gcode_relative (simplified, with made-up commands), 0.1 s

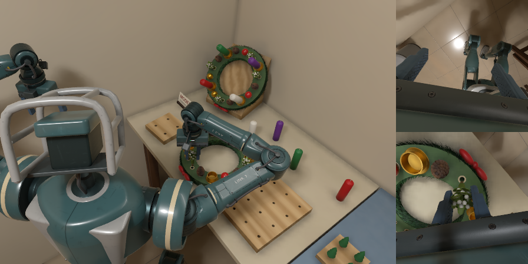R 378 -193 895, 0 -1 -100, -18 98 -1, 30. L 302 286 1083, 0 0 -100, 0 -100 0, 110. Base. Camera -351 -334 1716, 72 12 -68, 19 -98 2

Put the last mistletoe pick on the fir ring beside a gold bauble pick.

T1 G91 G1 X-1.5 Y0.2 Z-2.3 A0.0 B0.0 C0.0 S28.1
